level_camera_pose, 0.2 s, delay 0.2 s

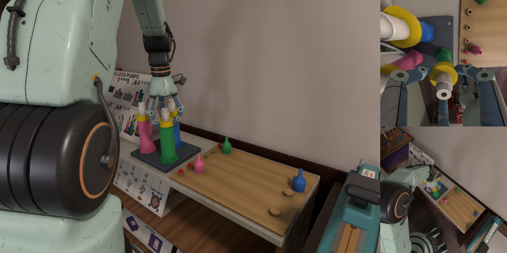R -97 279 713, -1 100 1, 26 1 -96, 49, tips 0 -33 146, 29 16 146, -28 15 146. Base. Camera 448, -2 40 92, 100 5 0
R476570428499600501526501404049t500500500i500500500m500500500 B500500500

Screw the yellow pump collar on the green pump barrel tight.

R476570428499600501519501402059t500496500i503502500m497502500
